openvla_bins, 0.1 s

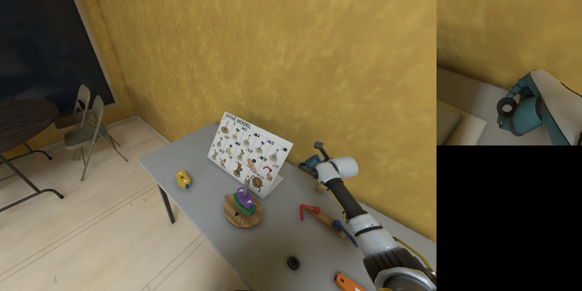R 411 94 810, -42 40 81, 67 -47 58, 20, tips 15 21 124, 15 69 125, 7 44 65, -10 41 58, -21 41 53. Base. Camera 722, 0 -78 -62

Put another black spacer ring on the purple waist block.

127 114 116 128 119 120 13 128 129 128 128 127 128 128 128 128 128 128 128 128 129 127 128 128 128
